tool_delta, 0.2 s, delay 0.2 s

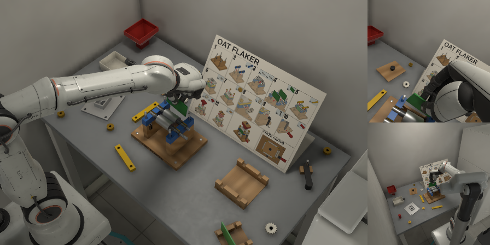R -41 1067 957, -10 99 11, 65 -2 76, 0, tips 21 56 177, 33 77 178, 9 76 178, -15 61 80, -31 59 72. Base. Camera 2101, -1 78 63, 100 2 0

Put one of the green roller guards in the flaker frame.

R499497507499500499501t501518494i498492497m499491496r500500500l501500500 B500500500
